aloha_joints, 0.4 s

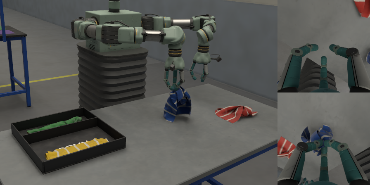R joints 96 9 -93 73 -121 106 19, 575 -4 166, 7 0 -100, -98 -21 -7, 3, tips 0 -10 146, 6 4 145, -9 7 146. L joints 98 59 -101 114 -120 102 8, 441 309 128, -1 0 -100, 97 -25 -1, 35, tips 0 26 147, 22 -13 147, -22 -13 147. Torso joints 395. Base. Camera 1636 -984 655, -76 56 -34, 58 81 4
[1.709, 1.032, -1.763, 1.993, -2.089, 1.782, 0.148, 0.25, 0.000, 0.026, 0.147, 0.022, -0.013, 0.147, -0.022, -0.013, 0.147, 1.671, 0.152, -1.628, 1.270, -2.112, 1.848, 0.324, 0.02, 0.000, -0.010, 0.146, 0.006, 0.004, 0.145, -0.009, 0.007, 0.146, 0.395, 0.000, 0.000, 0.000]

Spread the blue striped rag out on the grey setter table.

[1.678, 0.901, -1.741, 1.937, -2.090, 1.766, 0.197, 0.25, 0.000, 0.026, 0.147, 0.022, -0.013, 0.147, -0.022, -0.013, 0.147, 1.599, 0.304, -1.641, 1.558, -2.140, 1.795, 0.374, 0.18, 0.000, 0.014, 0.130, -0.021, -0.012, 0.121, 0.021, -0.012, 0.121, 0.395, 0.000, 0.000, 0.000]
